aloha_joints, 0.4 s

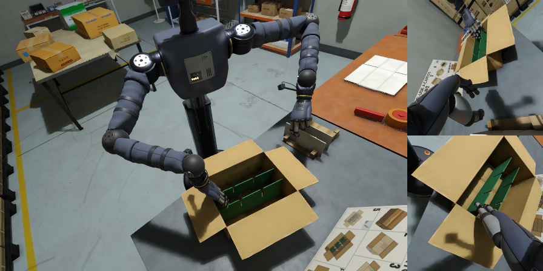R joints 65 37 -76 89 69 -80 -40, 544 -201 129, 8 -53 -84, 6 85 -53, 30, tips 56 104 75, 26 143 97, 5 153 102, -17 145 98, -40 123 85. L joints 70 88 -95 124 72 -30 -17, 428 312 170, 21 11 -97, -58 81 -3, 34, tips 15 -22 125, 23 -71 126, 6 -71 125, -10 -40 66, -21 -39 60. Torso joints 801. Base. Camera 925 -214 862, -69 14 -71, 34 93 -15
[1.230, 1.528, -1.657, 2.172, 1.260, -0.517, -0.305, 0.35, 0.015, -0.022, 0.125, 0.023, -0.071, 0.126, 0.006, -0.071, 0.125, -0.010, -0.040, 0.066, -0.021, -0.039, 0.060, 1.134, 0.651, -1.331, 1.549, 1.204, -1.394, -0.700, 0.31, 0.056, 0.104, 0.075, 0.026, 0.143, 0.097, 0.005, 0.153, 0.102, -0.017, 0.145, 0.098, -0.040, 0.123, 0.085, 0.801, 0.000, 0.000, 0.000]

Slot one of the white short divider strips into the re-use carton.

[1.193, 1.661, -1.674, 2.014, 1.930, -0.522, -1.266, 0.36, 0.015, -0.022, 0.125, 0.024, -0.071, 0.126, 0.006, -0.071, 0.125, -0.010, -0.040, 0.066, -0.021, -0.039, 0.060, 1.134, 0.650, -1.331, 1.549, 1.203, -1.394, -0.700, 0.31, 0.055, 0.104, 0.075, 0.026, 0.143, 0.097, 0.005, 0.153, 0.101, -0.017, 0.145, 0.098, -0.040, 0.123, 0.085, 0.801, 0.000, 0.000, 0.000]
